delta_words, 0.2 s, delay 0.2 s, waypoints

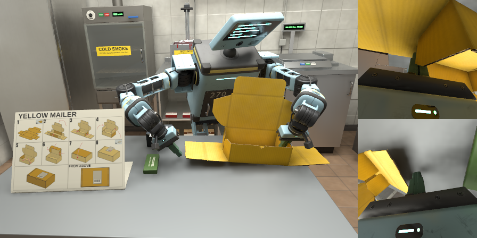R -19 554 979, 57 82 11, -82 56 7, 0. L 438 544 997, -15 86 48, -99 -11 -11, 2. Base. Camera 583, -1 37 93, 100 4 0

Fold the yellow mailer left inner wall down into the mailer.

R down 3 near 1 tipaway 0 open 1 L down 2 tipaway 0 close 2 B499500500
